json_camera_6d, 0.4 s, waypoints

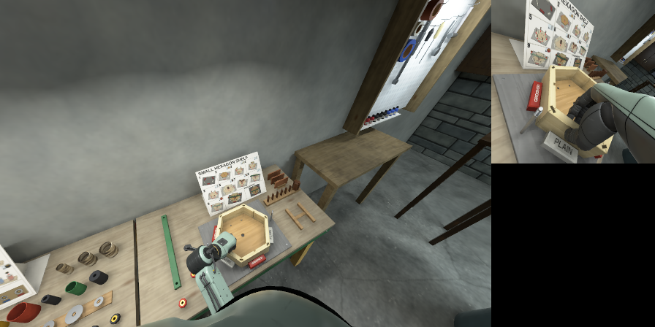R -98 421 802, 4 74 68, 53 -59 61, 12, tips 18 41 148, 30 72 150, 8 72 149, -13 51 68. Base. Head 28 42. Camera 938, 0 -74 -67
{"arm": {"position": [-0.098, 0.421, 0.802], "rotation": [-0.845, -0.336, 0.417, 0.534, -0.589, 0.607], "gripper": 0.012, "thumb": [0.018, 0.041, 0.148], "index": [0.030, 0.072, 0.150], "middle": [0.008, 0.072, 0.149], "ring": [-0.013, 0.051, 0.068]}, "base": [0.000, 0.000, 0.000], "head": [0.482, 0.733]}

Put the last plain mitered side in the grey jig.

{"arm": {"position": [-0.098, 0.421, 0.802], "rotation": [-0.845, -0.333, 0.418, 0.532, -0.589, 0.608], "gripper": 0.016, "thumb": [0.019, 0.038, 0.148], "index": [0.030, 0.073, 0.150], "middle": [0.008, 0.074, 0.150], "ring": [-0.013, 0.052, 0.068]}, "base": [0.000, 0.000, 0.000], "head": [0.482, 0.733]}
